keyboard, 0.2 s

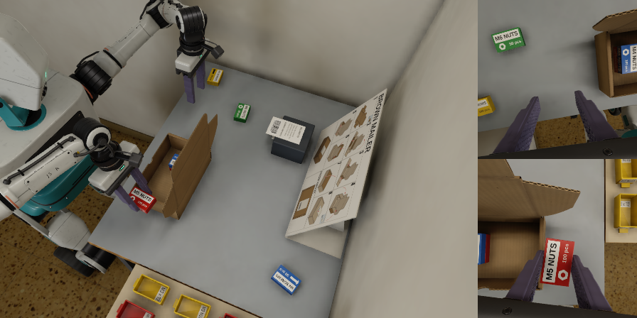R -243 876 409, 21 97 -13, -49 -1 -87, 45. L -114 848 772, -2 100 -5, -39 -5 -92, 58. Base. Camera 1010, 2 85 52, 100 -3 0

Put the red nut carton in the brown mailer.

R> d25 w50 q5 x3
